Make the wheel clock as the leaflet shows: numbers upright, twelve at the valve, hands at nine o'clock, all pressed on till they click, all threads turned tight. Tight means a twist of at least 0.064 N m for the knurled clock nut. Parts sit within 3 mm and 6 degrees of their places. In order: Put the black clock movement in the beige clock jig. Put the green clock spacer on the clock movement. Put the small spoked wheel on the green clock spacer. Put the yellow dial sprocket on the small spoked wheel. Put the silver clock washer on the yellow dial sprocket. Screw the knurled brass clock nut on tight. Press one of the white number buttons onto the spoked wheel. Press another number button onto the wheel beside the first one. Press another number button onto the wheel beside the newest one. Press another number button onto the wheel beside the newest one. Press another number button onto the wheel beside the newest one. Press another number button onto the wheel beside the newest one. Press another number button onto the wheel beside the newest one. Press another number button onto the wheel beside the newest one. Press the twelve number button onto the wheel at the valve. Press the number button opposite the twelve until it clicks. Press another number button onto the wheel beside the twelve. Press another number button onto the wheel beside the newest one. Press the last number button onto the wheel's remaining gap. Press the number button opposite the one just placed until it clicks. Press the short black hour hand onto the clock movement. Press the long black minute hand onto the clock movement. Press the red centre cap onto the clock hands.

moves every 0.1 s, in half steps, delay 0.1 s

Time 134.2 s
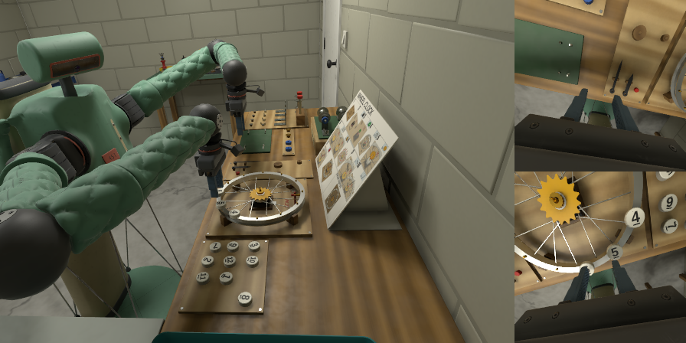C528 R461620446500600500478500402042e411566331 L476609535500600500493500400045e445550656

R503500380500576500500e399526446
R504508384498572500500e407530453
R504518392498560500500e416534462
R502536416498538500500e439530474
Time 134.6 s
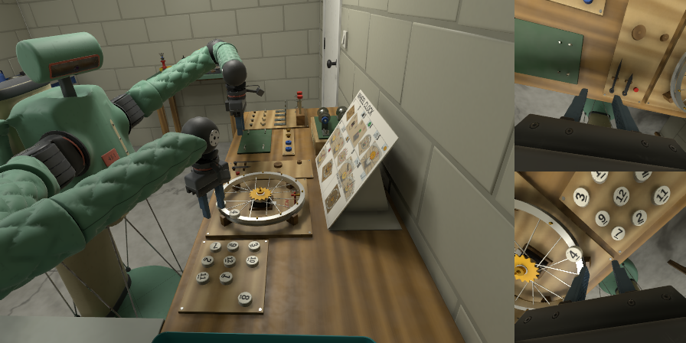C528 R462621421500600501433500426042e388571319 L476608534500600500493500400045e445550657

R499546449
R500540478498504500500 L498498502
R499526494
R500512500500500498500
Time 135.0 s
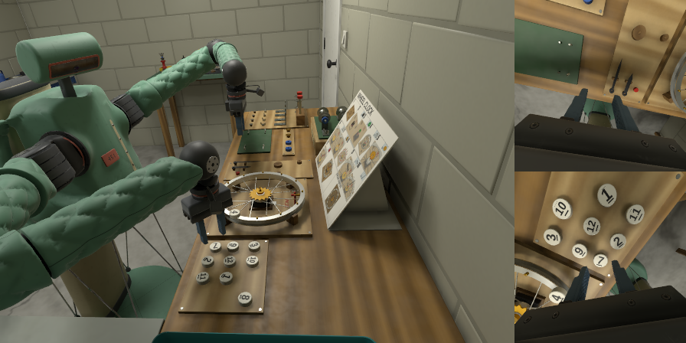C528 R462629408499600500421500439042e378577315 L476609534500600500493500400045e445550657

R498504502
hold
R498498502
hold
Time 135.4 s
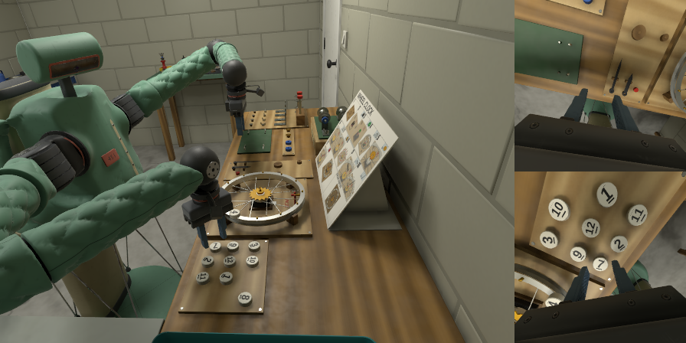C528 R462632408500600500421500439042e377577315 L476609534500600500493500400045e445550656

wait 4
R497496505
hold
hold
hold
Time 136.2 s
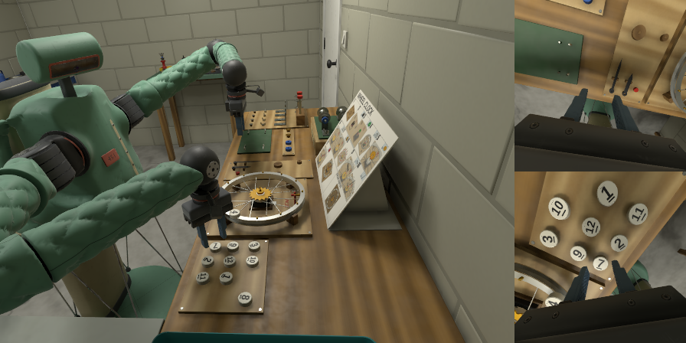C528 R462632408500600500421500439042e378577315 L476609534500600500493500400045e445550656

R498508502500502500500
R496520503500504500500
R496524501
R498518500
R498508502
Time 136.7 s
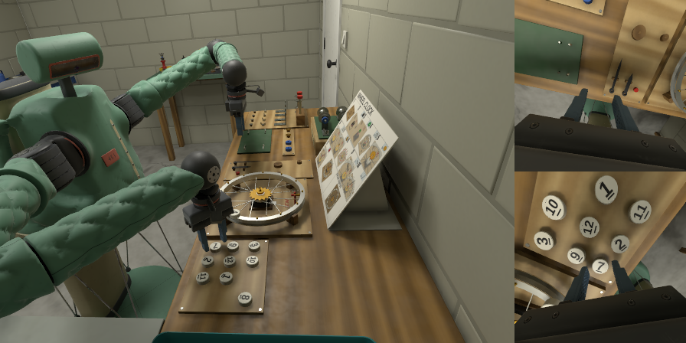C528 R462635408500600500420500440042e378579314 L476609534500600500493500400045e445550656

hold
hold
R498496502500500500460
R498498502500500500460
R498498502500500500460
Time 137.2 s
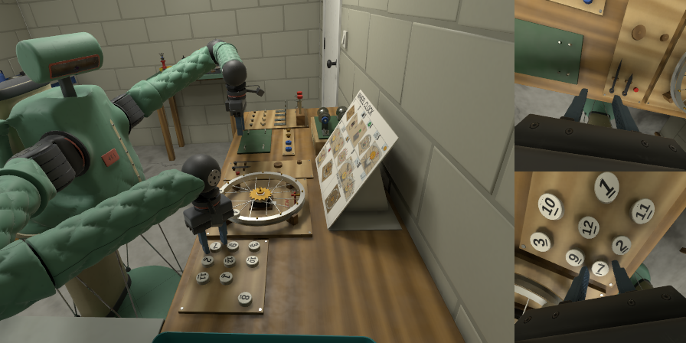C528 R462637408500600500420500440042e378579314 L476609534500600500493500400045e445550656

R498498502500500500460
hold
R498496500
hold
hold
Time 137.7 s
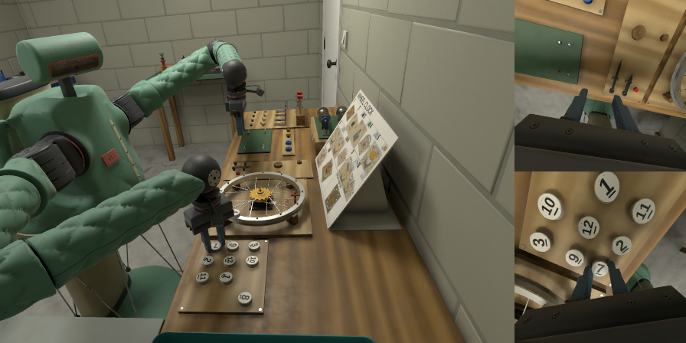C528 R462637408500600501420500440028e378579314 L476609534500600500493500400045e445550656

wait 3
R498484502
R499466506
R499440516
R500426535498496500500e537470512
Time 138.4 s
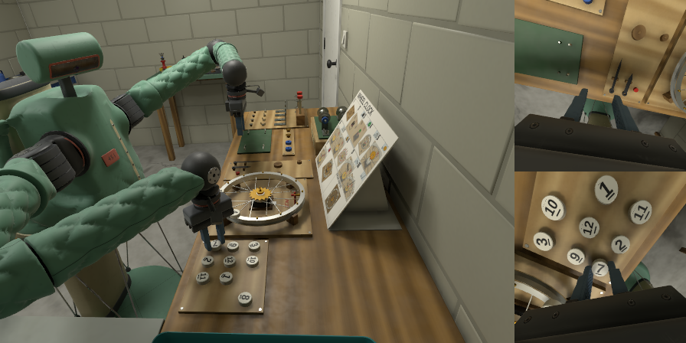C528 R462634408500600501420500440028e378579315 L476609534500600500493500400045e445550656

R501432563498476500500e563462524
R503450589500454500500e585462536
R505474597500436500500e592472541
R502490593500426500500e591478545
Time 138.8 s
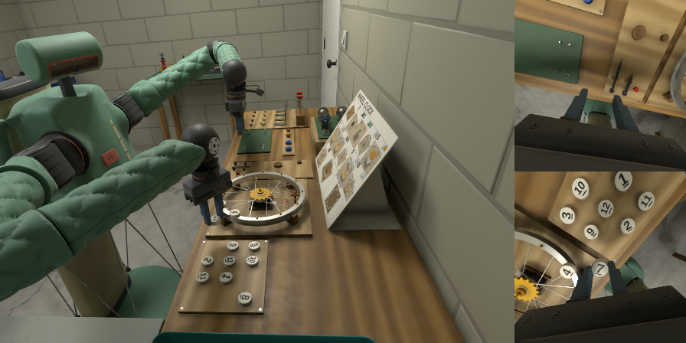C528 R463621420500600500431500428028e388571319 L476609534500600500493500400045e445550657

R501498585500422500500e582486541
R500498583502420500500e581488545
R502498583502420500500
R503496585500420500500
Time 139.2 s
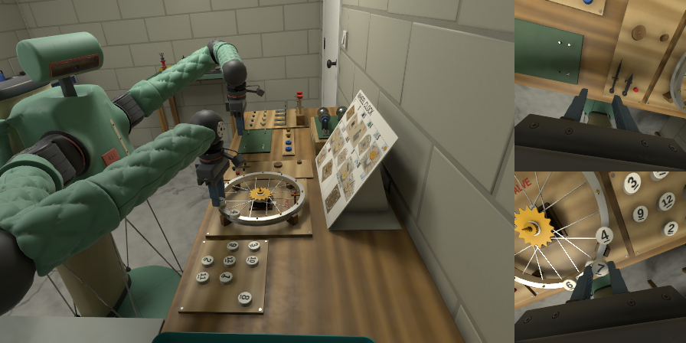C528 R464620438500600500480500402028e405567327 L476609534500600500493500400045e445550656

R502498595500422500500
R504498603500430500500e596492573
R503498599500454500500e588488572
R501498587500478500500e574488566
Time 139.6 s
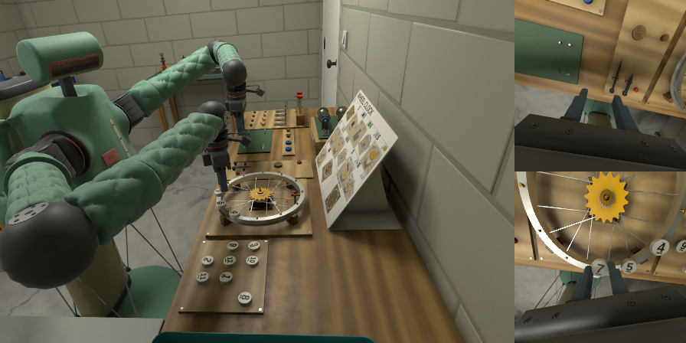C528 R465620458500600500534500406028e423565339 L476609534500600500493500400045e445550656

R500504561
R500508536
R498508513
R498504502
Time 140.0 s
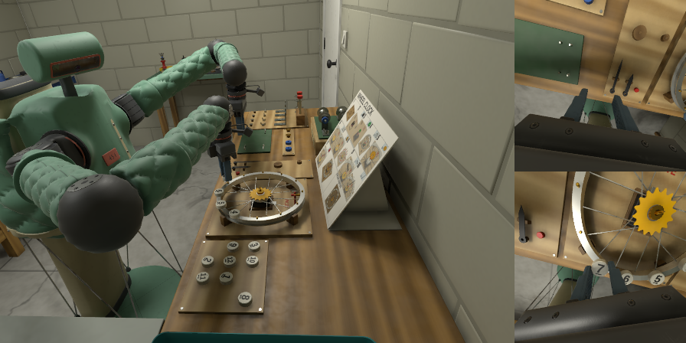C528 R466622471500600499543499410028e435563350 L476609535500600500493500400045e445550656

R498502498
hold
hold
hold
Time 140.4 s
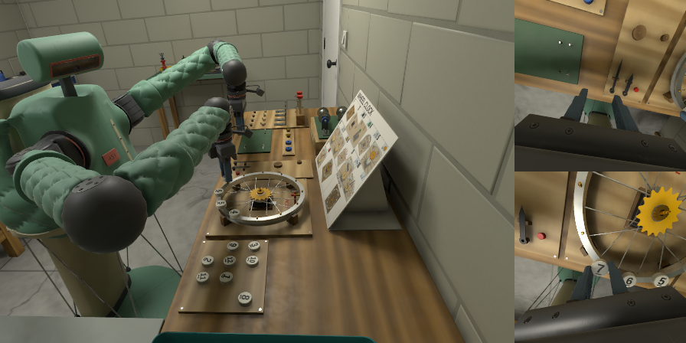C528 R466623472500600500543500410028e435564350 L476609535500600500493500400045e445550656

hold
hold
R497498496
R497498494
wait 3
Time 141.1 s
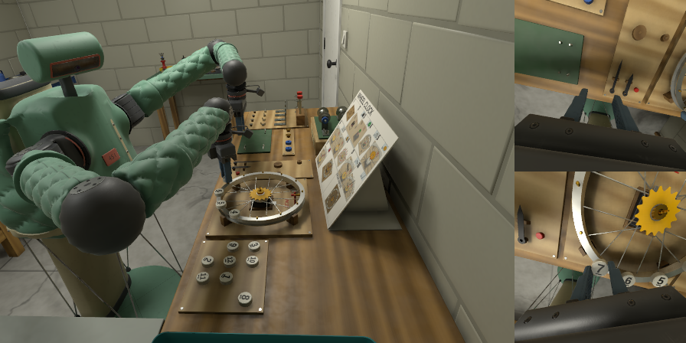C528 R466623471500600499543500410028e435564350 L476609535500600500493500400045e445550656

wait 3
R498504500502498500500
R498512500
R498518498
R498520498
R498518500
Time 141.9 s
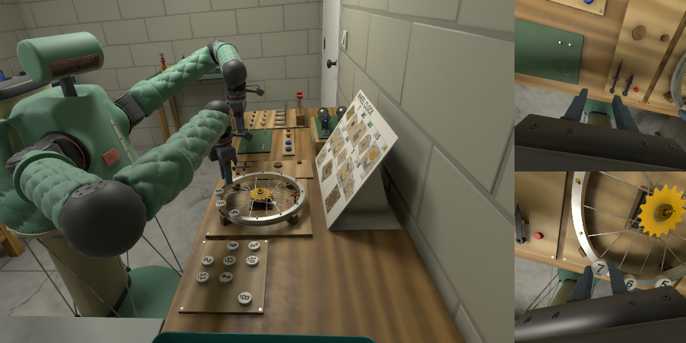C528 R466625471500600500544500410028e435566350 L476609535500600500493500400045e445550656

R498518500
R498518500500500500500
hold
R498508500
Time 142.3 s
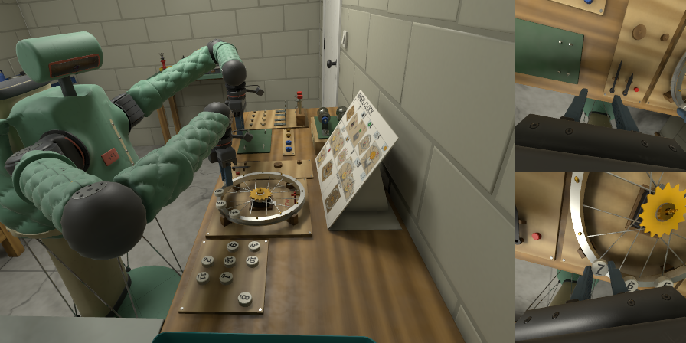C528 R466626471500600500544500410028e435567350 L475609535500600500493500400045e445550656

R498500498
R498498498
hold
hold
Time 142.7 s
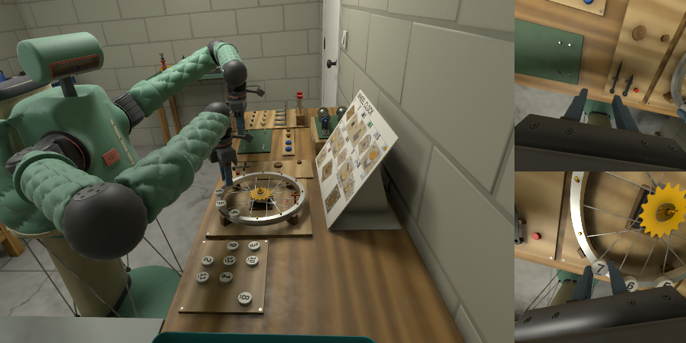C528 R466626471500600500544500410028e435567350 L476609535500600500493500400045e445550656

hold
R498498500500500500517
hold
hold
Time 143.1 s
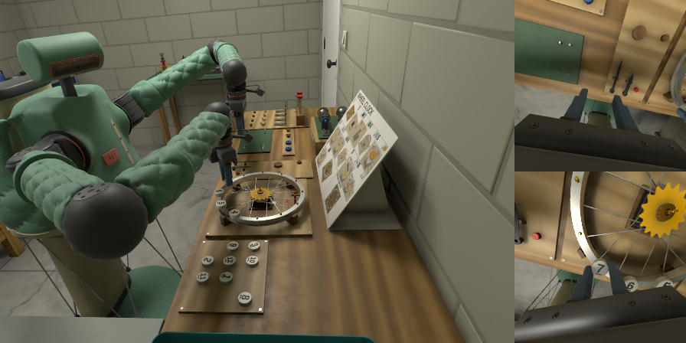C528 R466626471500600500544500410028e435567350 L476609535500600500493500400045e445550656

hold
R498496498
R498484498e498490498
R499472492e493486497
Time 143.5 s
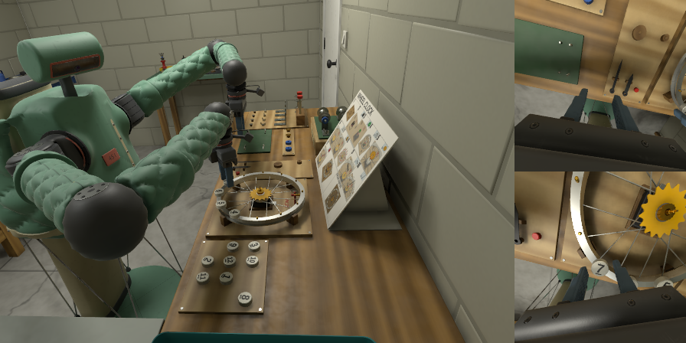C528 R466626471500600500544500410045e435567350 L476609535500600500493500400045e445550656

R502470467
R507478438500502500497
R514488404500510500500
R519494385500518500500e419522429
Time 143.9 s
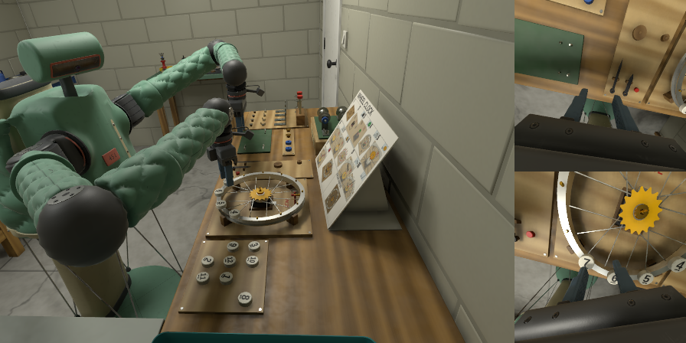C528 R467621463500600500543500410045e429565345 L476609535500600500493500400045e445550656

R521498375500524500500e408520427
R519498375500528498500e410522436
R521498373498534498500e411524440
R521496375498538500500e418524451
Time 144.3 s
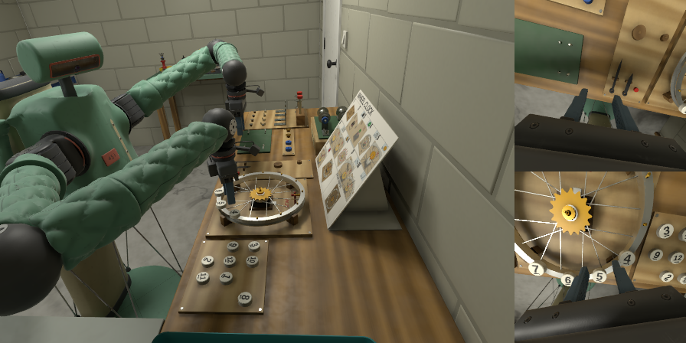C528 R471621437500600500526500403042e410569330 L476609534500600500493500400045e445550657

R521498375500540500500e419522457
R521498373500540500500e422522463
R519496377498536500500e432518469
R521496375498536500500e436522472
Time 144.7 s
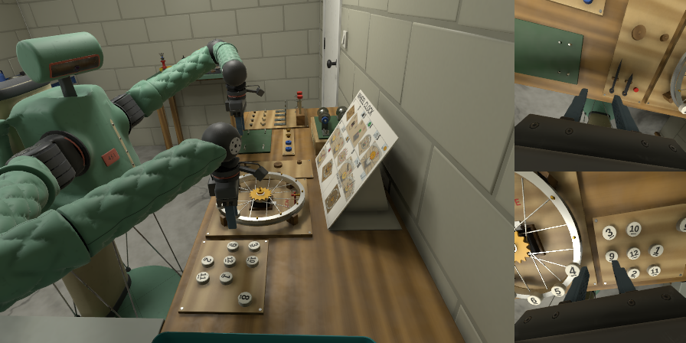C528 R476621410500600501497501400042e391573320 L476609534500600500493500400045e445550656

R520496379498532498500e446520479
R519498377498528498500e448516483
R520504379498520500500e459516487
R519512387500514500500e468514491
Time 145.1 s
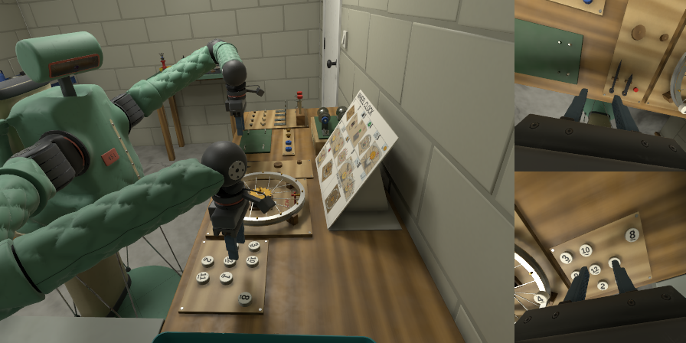C528 R480621384500600500476500403042e377577314 L476609534500600500493500400045e445550656

R516528414
R509542437
R505538471
R501526492
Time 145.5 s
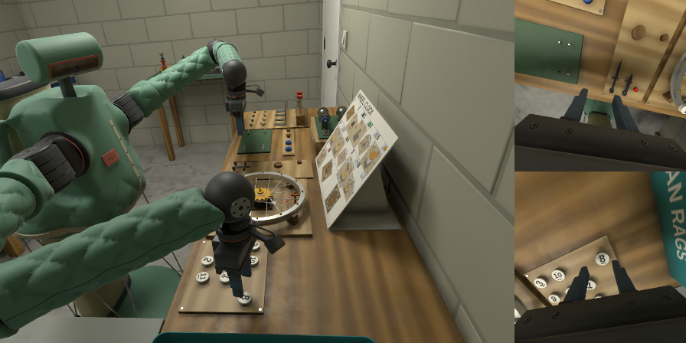C528 R483628367500600501472501404042e369581312 L476609534500600500493500400045e445550657

R498514502
R498504502
hold
hold
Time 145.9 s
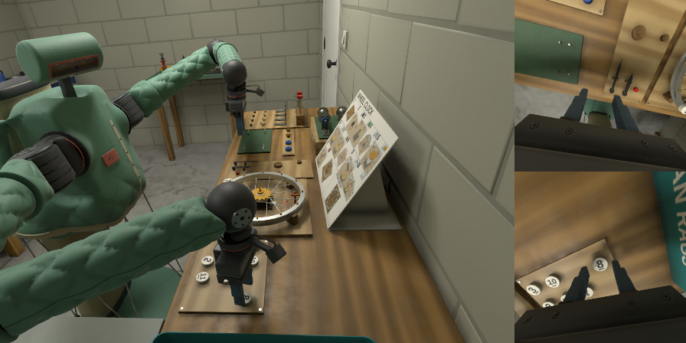C528 R483632366500600500472500404042e369582312 L476609534500600500493500400045e445550657

hold
hold
hold
R499496506
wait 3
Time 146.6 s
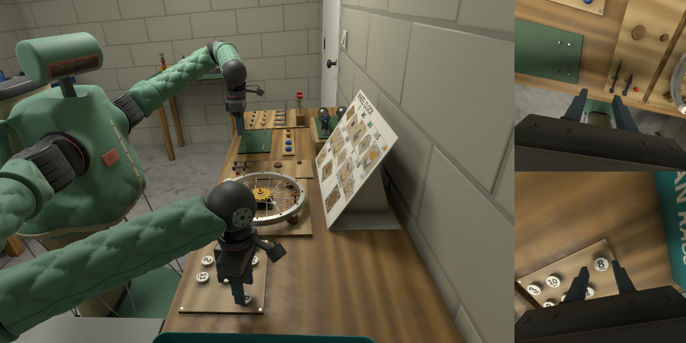C528 R483632367500600500472500404042e369582312 L476609534500600500493500400045e445550657

R496508503500494500500
R497518505500490500500
R499522504500492500500
R498518502
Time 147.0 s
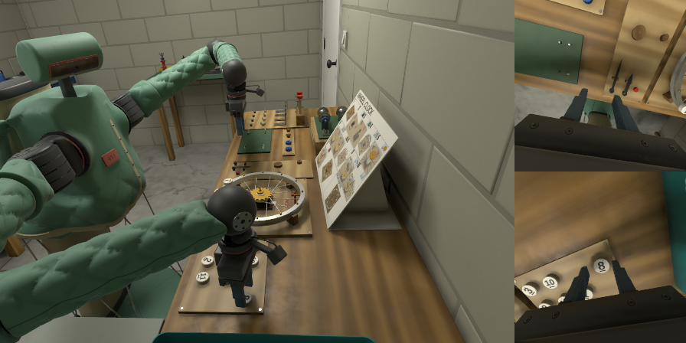C528 R483634367500600500476500403042e369582312 L476609534500600500493500400045e445550657

R498510502
hold
hold
R498496502500498500460
R498496502500498500460
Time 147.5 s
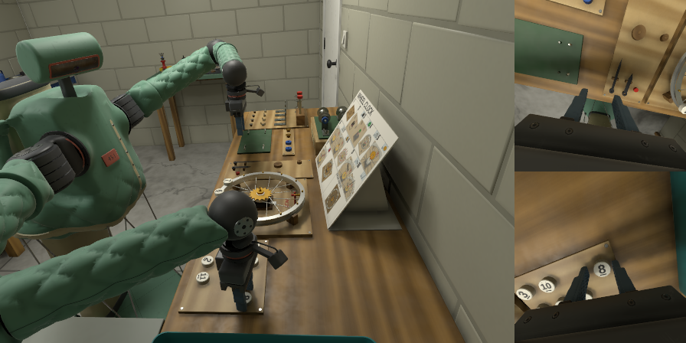C528 R483637367500600500477500403042e369583312 L476609534500600500493500400045e445550657

R498496500498500500460
R498496500498500500490
R498496502500500500490
R498496502500500500490
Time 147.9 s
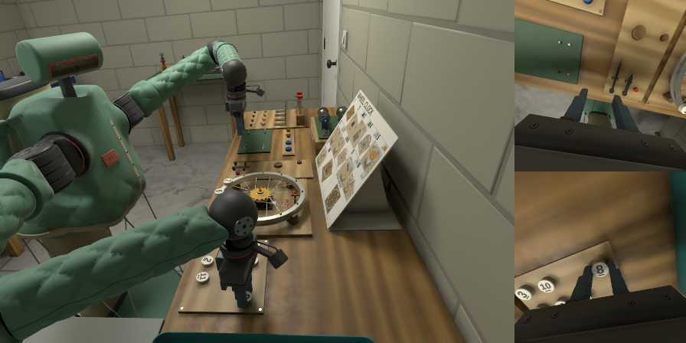C528 R483637367500600500478500403029e369583312 L476609534500600500493500400045e445550657

hold
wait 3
R498482502
R499464506
R497440519
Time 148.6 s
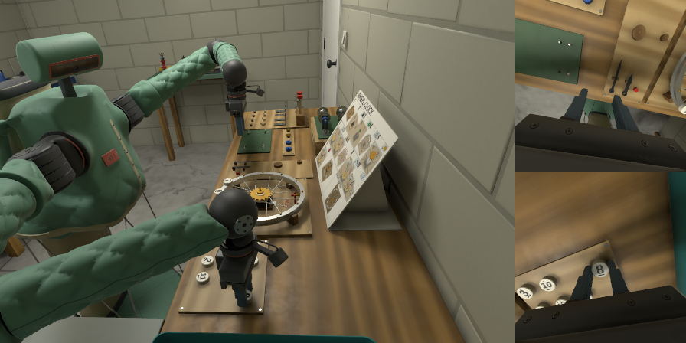C528 R483635367500600500477500403029e369583312 L476609534500600500493500400045e445550657

R496424537e523476506
R496432568e541472511
R495450600e558474516
R492476619500498500500e569482521
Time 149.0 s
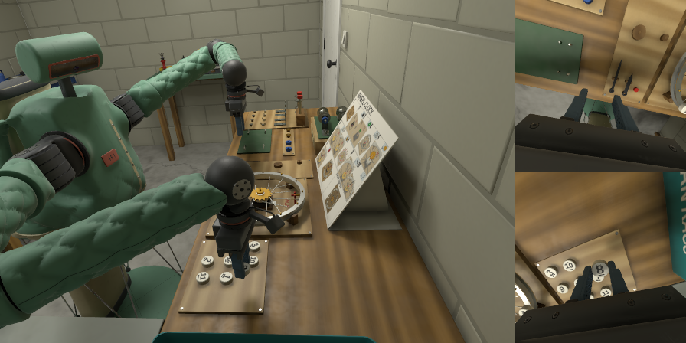C528 R483622377500600500477500403029e373579313 L476609534500600500493500400045e445550657

R491490625500496500500e573484524
R491496625502494500500e578482529
R491496625502494500500e583482534
R491496625500492500500e588478540
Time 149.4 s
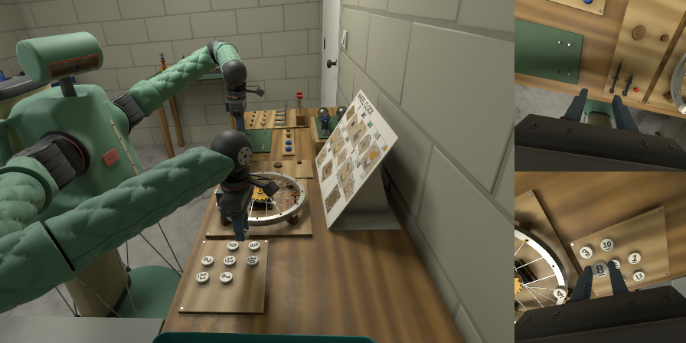C528 R482620403500600500480500402029e386575318 L476609534500600500493500400045e445550656

R492498629500492500500
R494496629500492500500
R492498629502492500500e600482560
R491496625502492500500e596478564
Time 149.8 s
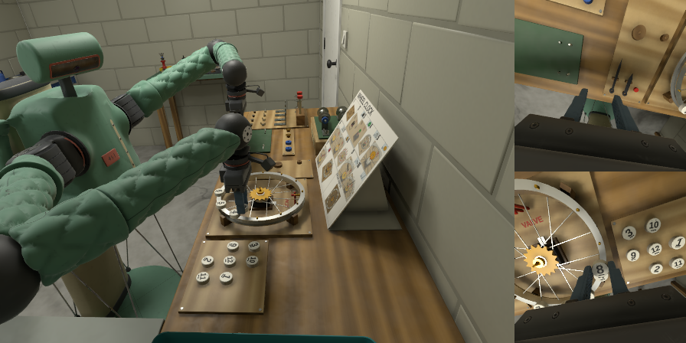C528 R481620429500600499486499401029e404570326 L476609534500600500493500400045e445550656

R492496627502492500500e597478570
R492496627500492500500
R492498627500494500500
R491498625e594488587
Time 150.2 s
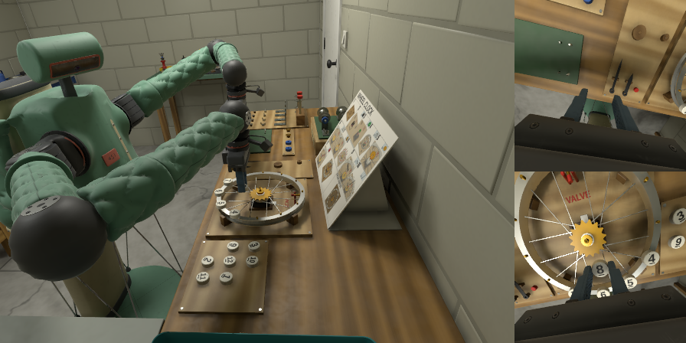C528 R480620456500600499492499400029e423565340 L476609534500600500493500400045e445550656

R493498613502498500500e582490585
R493498599e568490574
R495500574
R494504546
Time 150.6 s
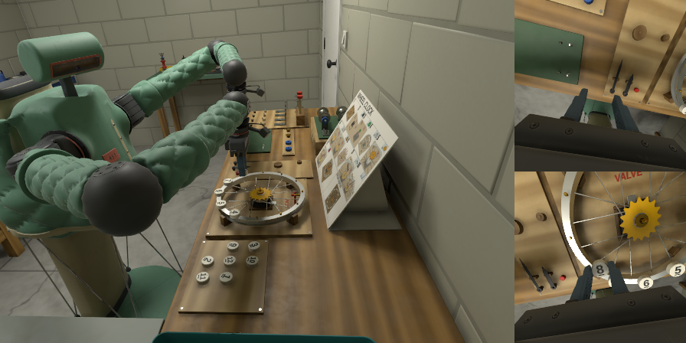C528 R479621478500600500493500400029e440562356 L476609535500600500493500400045e445550656

R496508521
R497508505
hold
R498500498
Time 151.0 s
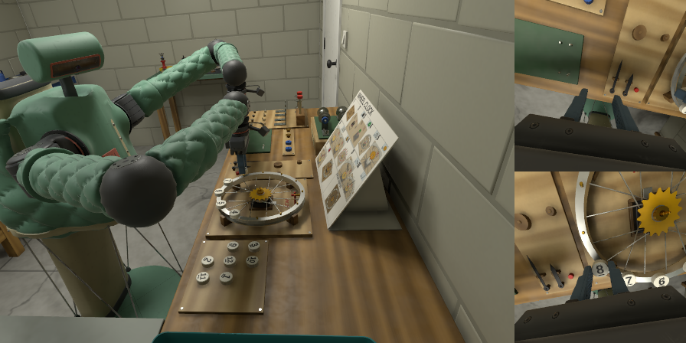C528 R478623483500600500493500400029e445562362 L476609535500600500493500400045e445550656

hold
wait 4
R497498496
R497498494
R497498494
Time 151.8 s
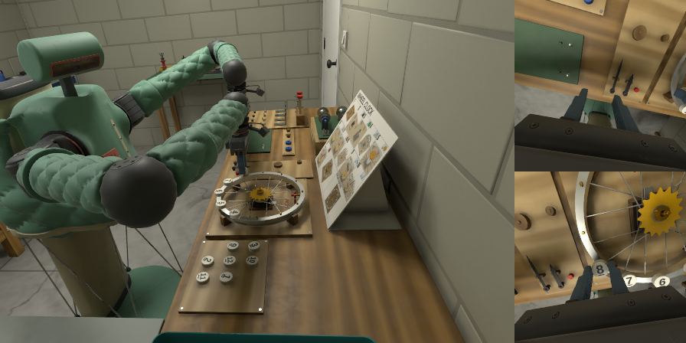C528 R478623483500600500493500400029e445562362 L476609535500600500493500400045e445550657

hold
hold
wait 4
R500504498
R500512498
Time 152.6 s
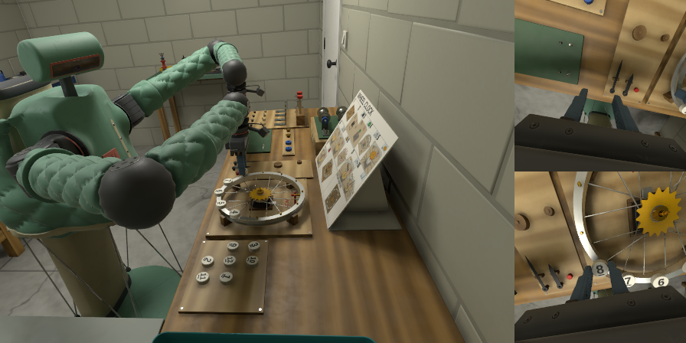C528 R478623482500600500493500400029e445562361 L476609535500600500493500400045e445550656

R498518498
R498520498
R498518498
R498518498
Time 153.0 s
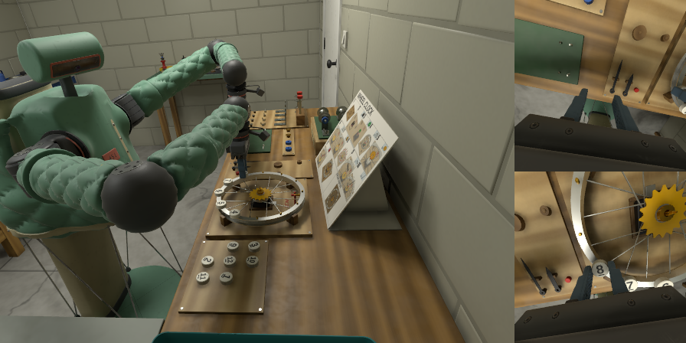C528 R478626482500600500493500400029e445564361 L476609535500600500493500400045e445550656

R498520498
R498518498
R498510498
R498500498
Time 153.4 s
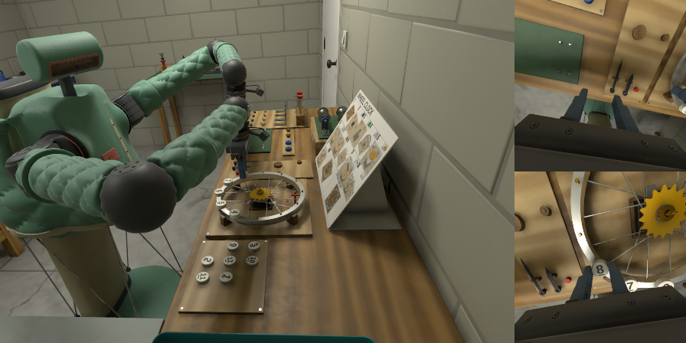C528 R478626482500600500493500400029e445564361 L475609535500600500493500400045e445550656

R498498498
hold
hold
R496498499500500500516
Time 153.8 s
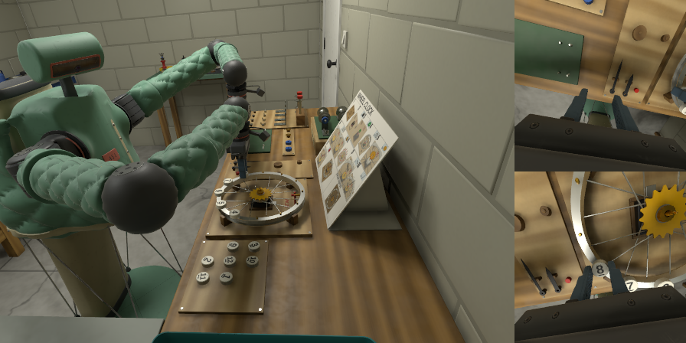C528 R479626482500600500493500400029e445564361 L476609535500600500493500400045e445550656

hold
R498498498
hold
hold
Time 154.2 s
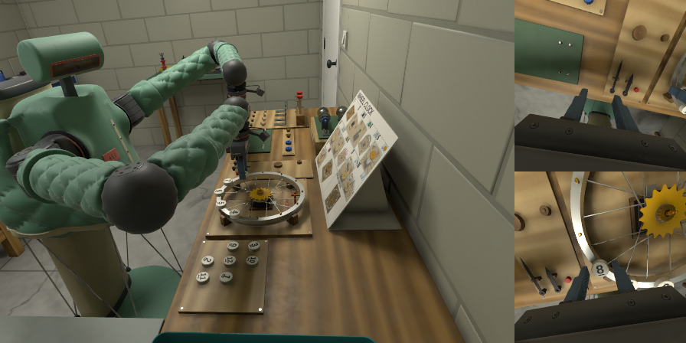C528 R478626482500600500493500400045e445564361 L476609535500600500493500400045e445550656

R498498498
R497490496
R497478496e498490500
R497470482
R495474458
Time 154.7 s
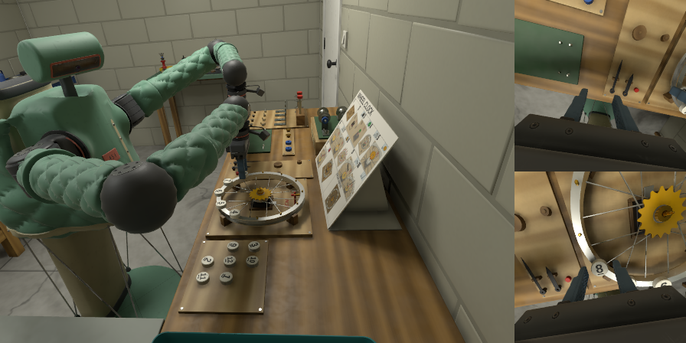C528 R478624482500600500493500400045e445563361 L476609535500600500493500400045e445550657

R493482426500504500497
R492492398500506500500e434514426
R492496382500510500500e421518418
R491498378500512500500e412522416
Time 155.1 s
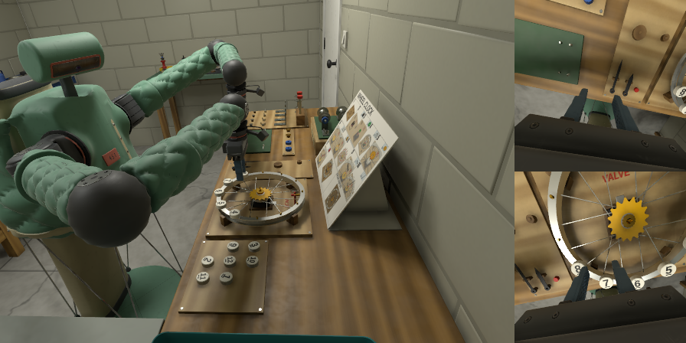C528 R478621468500600500490500400042e434563350 L476609535500600500493500400045e445550656

R493498375500514500500e409524422
R493498377500514500500e408526429
R491498376498514500500e408526435
R491498376498514500500e409526443
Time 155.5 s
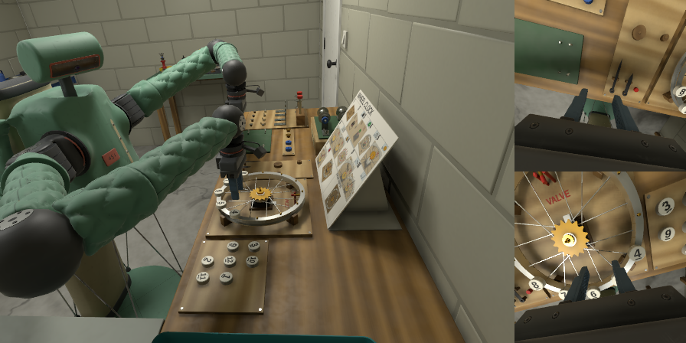C528 R476621442500600501481501402042e414567332 L476609535500600500493500400045e445550657

R491500380498512500500e410528447
R493506388500508500500e418526457
R492520408
R495538434498502498500
